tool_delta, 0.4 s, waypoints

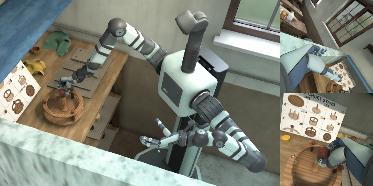R -282 1390 1321, -28 88 -37, -80 0 60, 21, tips 13 16 104, 13 62 105, 6 38 53, -8 36 47. L 145 1107 878, -80 -10 59, 60 -25 76, 81, tips 13 10 103, 18 -89 104, 3 -89 105, -11 -90 102. Base. Camera 1553, 7 72 70, 100 -9 0

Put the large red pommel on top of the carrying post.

R499499503500500500485t501514497i502486497m500500500r500500500 L500500500 B500500500
